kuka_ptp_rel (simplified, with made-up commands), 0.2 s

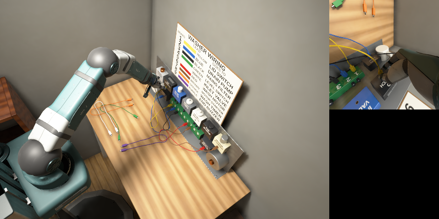R joints -17 60 83 -5 -85, 734 167 188, 63 -44 -64, 21 89 -40, 0, tips 12 36 123, 16 56 125, 7 45 63. Torso joints 860. Base. Camera 110 -425 1134, 44 40 -80, 73 -68 7

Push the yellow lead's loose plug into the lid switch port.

PTP_REL {A1 0.22, A2 0.64, A3 -1.50, A4 0.95, A5 0.22}
GRIP(0.3)
SET_base({forward -0.2, left 0.0, turn_left 0.06})
